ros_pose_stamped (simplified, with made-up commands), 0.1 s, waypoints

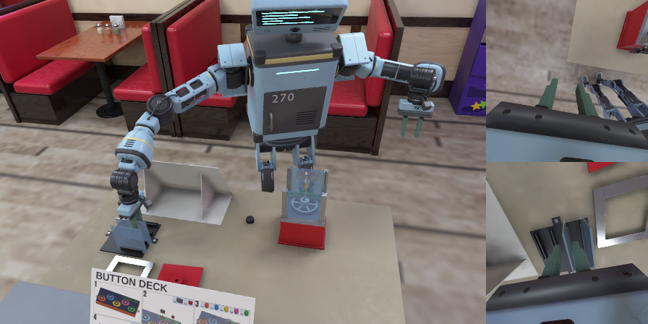R 420 -679 115, -1 0 -100, 93 -38 -1, 23. L 376 365 344, 15 -7 -99, -42 -91 0, 36. Base. Camera 1439 -381 1074, -81 9 -58, 14 99 -5
right_pose: {position: {x: 0.4201, y: -0.6788, z: 0.1152}, orientation: {x: -0.829, y: -0.559, z: 0.003, w: 0.002}}
right_gripper: {position: 0.0229}
left_pose: {position: {x: 0.3762, y: 0.3655, z: 0.3444}, orientation: {x: 0.973, y: -0.217, z: 0.083, w: 0.019}}
left_gripper: {position: 0.0356}
base: {forward: 0.0000, left: 0.0000, turn_left: 0.000}

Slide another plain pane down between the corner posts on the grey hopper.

right_pose: {position: {x: 0.4204, y: -0.6796, z: 0.1105}, orientation: {x: -0.825, y: -0.564, z: 0.003, w: 0.001}}
left_pose: {position: {x: 0.3758, y: 0.3655, z: 0.3441}, orientation: {x: 0.973, y: -0.216, z: 0.083, w: 0.019}}
base: {forward: 0.0002, left: -0.0002, turn_left: -0.001}
